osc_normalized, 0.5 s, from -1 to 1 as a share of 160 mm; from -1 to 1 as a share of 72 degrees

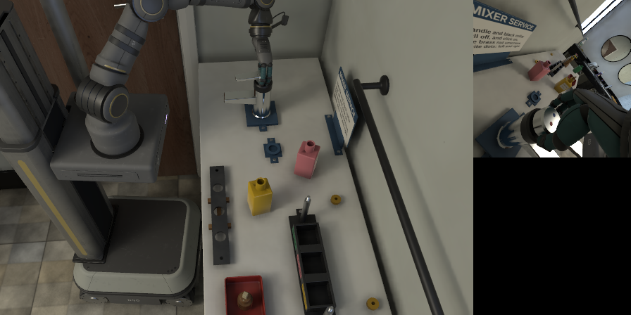R 468 189 167, -6 -1 -100, 15 -99 0, 39, tips 8 12 104, 20 65 106, 3 62 105. Base. Camera 428 -743 1007, -2 60 -80, 100 4 0

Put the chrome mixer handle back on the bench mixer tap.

[-0.140, -0.062, 0.357, 0.040, -0.148, 0.086, -0.81, 0.026, -0.094, 0.000, -0.011, 0.123, 0.001, 0.004, 0.128, 0.001, 0.000, 0.000, 0.000]
